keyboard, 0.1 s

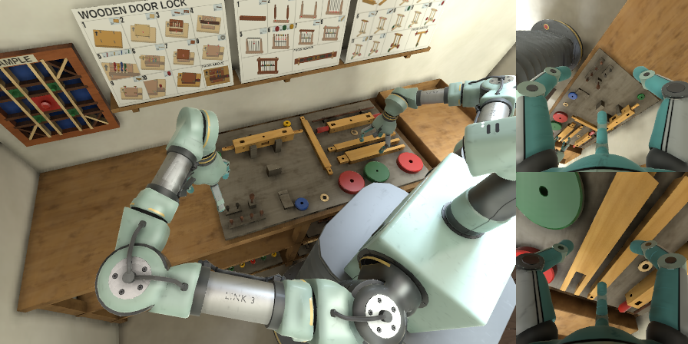R 539 882 771, 0 100 1, -31 -1 95, 92, tips 0 -54 147, 46 27 146, -46 27 147. L -116 614 356, 0 100 0, -100 0 4, 100, tips 0 58 147, 50 -29 147, -50 -29 147. Base. Camera 1780, 1 83 56, 100 -2 0

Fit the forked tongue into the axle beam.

R> f3
